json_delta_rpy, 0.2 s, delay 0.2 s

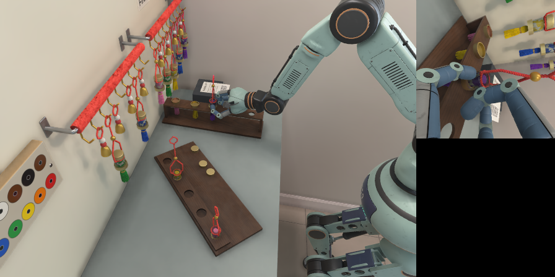R 605 -208 895, 89 -27 -35, -1 -81 59, 32, tips 0 -24 137, -18 -11 95, -24 14 147. Base. Camera 418 679 1564, 16 -70 -69, -97 -23 0

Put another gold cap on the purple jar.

{"arm": {"position": {"x": -20.2, "y": 17.2, "z": -2.5}, "rotation": {"roll": 0.1, "pitch": 2.4, "yaw": 0.5}}}
